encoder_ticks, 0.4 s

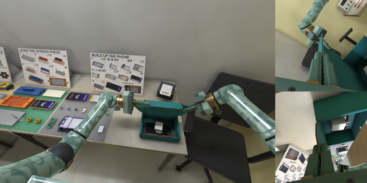R joints 44 40 -42 75 123 -90 -49, 504 -204 145, 0 71 -71, -100 0 0, 3. L joints 25 12 -21 78 132 -85 49, 460 7 209, 0 -100 0, -34 -1 -94, 2. Torso joints 411. Base. Camera 122 10 649, 69 9 -72, 13 -99 0
2549,2499,1568,2904,3444,1020,1488,3,2334,2185,1804,2939,3548,1078,2606,2,411,0,0,2048

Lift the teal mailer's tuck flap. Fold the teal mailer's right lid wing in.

2552,2499,1567,2901,3445,1018,1491,5,2318,2125,1880,2887,3515,985,2257,3,411,0,0,2048
